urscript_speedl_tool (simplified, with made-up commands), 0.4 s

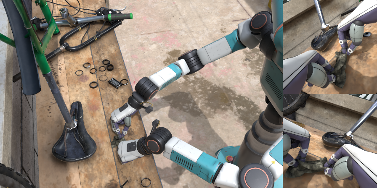R -82 1072 696, -2 92 -39, -98 -11 -19, 0, tips 15 41 123, 24 52 120, 8 51 125, -9 31 75, -17 32 66. L -48 1077 607, -2 99 16, 100 3 -5, 0, tips 15 -39 124, 24 -56 121, 7 -52 124, -9 -31 78, -19 -32 71. Camera 1845, 0 76 65, 100 0 0

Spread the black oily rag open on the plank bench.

right: speedl(in_tool([0.017, 0.002, -0.064, 0.06, -0.08, -0.09]), a=5)
right: rq_move(255)
right: set_thumb([0.000, 0.000, 0.000])
right: set_index([0.000, 0.000, 0.000])
right: set_middle([0.000, 0.000, 0.000])
right: set_ring([0.001, -0.003, -0.010])
right: set_little([-0.001, -0.004, -0.014])
left: speedl(in_tool([0.013, 0.002, -0.064, 0.01, 0.00, -0.04]), a=5)
left: rq_move(255)
left: set_thumb([0.000, -0.012, -0.005])
left: set_index([-0.002, 0.004, -0.002])
left: set_middle([0.001, 0.007, -0.003])
left: set_ring([0.000, 0.000, 0.000])
left: set_little([0.000, 0.000, 0.000])
